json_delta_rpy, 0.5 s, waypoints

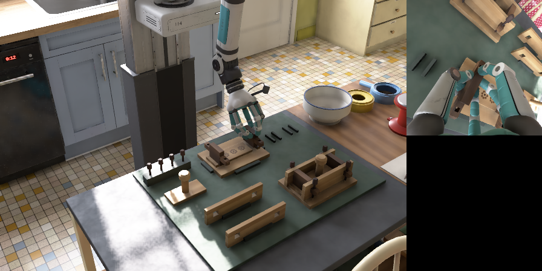R 511 6 89, 63 -2 -78, -26 -95 -19, 21, tips 0 -15 147, 24 -8 146, 10 14 146, -13 21 146, -24 -8 145. Base. Camera 1451 -829 956, -68 46 -57, 57 82 -2

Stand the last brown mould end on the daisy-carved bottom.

{"arm": {"position": {"x": -0.8, "y": -0.2, "z": -2.9}, "rotation": {"roll": -0.5, "pitch": 0.3, "yaw": 1.5}, "grip": 0.04, "thumb": {"thumb_x": 0.0, "thumb_y": 4.3, "thumb_z": -2.1}, "index": {"index_x": -3.6, "index_y": 0.3, "index_z": -1.1}, "middle": {"middle_x": -1.2, "middle_y": -5.7, "middle_z": -2.7}, "ring": {"ring_x": 0.7, "ring_y": -4.2, "ring_z": -1.3}, "little": {"little_x": 0.0, "little_y": 2.0, "little_z": 0.0}}}
